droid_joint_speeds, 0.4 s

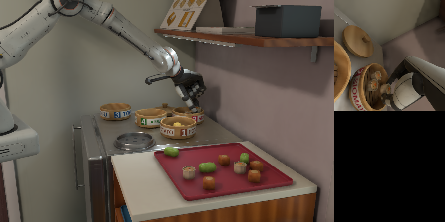R joints 11 43 82 66 19 -122, 862 -104 72, 34 -29 -89, 81 58 13, 15, tips 21 40 177, 22 90 178, 10 63 92, -14 60 81, -31 59 74. Torso joints 536. Base. Camera -117 -1175 440, 59 77 -26, 79 -61 0

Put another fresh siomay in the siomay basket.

[-0.01, 0.09, 0.01, 0.36, -0.04, -0.35, 0.89, -0.002, -0.019, 0.004, -0.001, 0.018, 0.004, 0.000, 0.000, 0.000, 0.000, 0.000, 0.000, 0.000, 0.000, 0.000, 0.000, 0.000, 0.000, 0.000]
